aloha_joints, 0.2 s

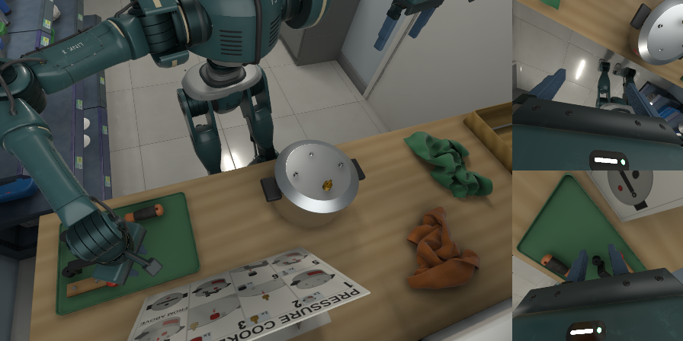R joints 105 71 -121 84 -83 75 -37, 452 -478 918, -1 0 -100, 75 -66 -1, 38. L joints 151 56 -119 110 -53 102 -131, 353 267 1209, 0 0 -100, 0 -100 0, 110. Torso joints 409. Base. Camera 677 -347 1552, -41 31 -86, 51 86 7
[2.630, 0.978, -2.079, 1.914, -0.921, 1.779, -2.285, 1.00, 1.840, 1.234, -2.113, 1.473, -1.447, 1.305, -0.653, 0.34, 0.409, 0.000, 0.000, 0.000]

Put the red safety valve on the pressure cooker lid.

[2.630, 0.978, -2.079, 1.914, -0.921, 1.779, -2.285, 1.00, 1.792, 1.268, -2.095, 1.345, -1.433, 1.293, -1.103, 0.34, 0.409, 0.000, 0.000, 0.000]
